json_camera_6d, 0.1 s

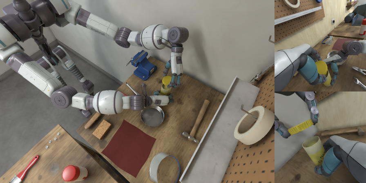R 189 15 987, 34 -30 89, 91 34 -24, 51, tips 22 22 153, 30 92 154, 6 94 154. L 183 -69 853, -21 58 79, -31 -81 51, 58, tips 21 -20 153, 31 -98 154, 5 -99 154. Camera 1812, -3 -52 -86
{"right": {"position": [0.189, 0.015, 0.987], "rotation": [0.228, -0.891, -0.392, 0.911, 0.337, -0.237], "gripper": 0.051, "thumb": [0.022, 0.022, 0.153], "index": [0.030, 0.092, 0.154], "middle": [0.006, 0.094, 0.154]}, "left": {"position": [0.183, -0.069, 0.853], "rotation": [-0.928, 0.135, -0.346, -0.307, -0.806, 0.507], "gripper": 0.058, "thumb": [0.021, -0.020, 0.153], "index": [0.031, -0.098, 0.154], "middle": [0.005, -0.099, 0.154]}}

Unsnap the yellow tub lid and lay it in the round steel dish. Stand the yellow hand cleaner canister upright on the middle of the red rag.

{"right": {"position": [0.190, 0.016, 0.988], "rotation": [0.231, -0.890, -0.393, 0.911, 0.339, -0.234], "gripper": 0.036, "thumb": [0.025, 0.064, 0.141], "index": [0.029, 0.065, 0.147], "middle": [0.007, 0.079, 0.150]}, "left": {"position": [0.183, -0.072, 0.848], "rotation": [-0.928, 0.135, -0.346, -0.306, -0.806, 0.507], "gripper": 0.043, "thumb": [0.025, -0.061, 0.142], "index": [0.029, -0.070, 0.149], "middle": [0.006, -0.083, 0.151]}}
